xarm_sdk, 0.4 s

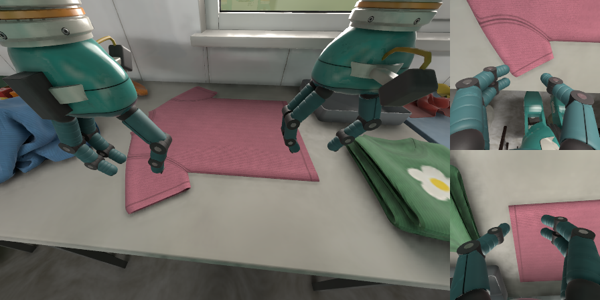R 386 -124 869, 0 1 -100, 1 100 1, 49, tips 0 -33 146, 12 33 147, -12 33 147. L 318 152 866, 0 0 -100, -2 -100 0, 49, tips 0 34 146, 12 -32 147, -12 -32 147. Base. Head 5 45. Camera 189 7 1034, 70 6 -71, 9 -100 0
right.set_servo_cartesian([386.2, -124.4, 868.9, 179.4, -0.2, 179.5])
right.set_gripper_position(329)
right.move_thumb(0.0, -32.9, 145.7)
right.move_index(11.5, 33.0, 146.7)
right.move_middle(-11.5, 33.0, 146.7)
left.set_servo_cartesian([318.0, 151.8, 866.1, -179.9, -0.1, -0.9])
left.set_gripper_position(327)
left.move_thumb(0.0, 33.8, 145.6)
left.move_index(11.5, -31.9, 146.6)
left.move_middle(-11.5, -31.9, 146.6)
base.move(0.0, 0.0, 0.0)
head.move(5.1, 45.0)

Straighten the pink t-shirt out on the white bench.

right.set_servo_cartesian([385.7, -125.4, 863.5, 179.4, -0.1, 179.5])
right.set_gripper_position(303)
right.move_thumb(0.0, -31.4, 145.3)
right.move_index(11.5, 30.8, 146.7)
right.move_middle(-11.5, 30.8, 146.7)
left.set_servo_cartesian([315.2, 149.5, 861.2, -179.9, -0.1, -0.9])
left.set_gripper_position(309)
left.move_thumb(0.0, 31.2, 145.4)
left.move_index(11.5, -31.1, 146.9)
left.move_middle(-11.5, -31.1, 146.9)
base.move(-0.2, 0.2, 0.0)
head.move(5.0, 45.0)
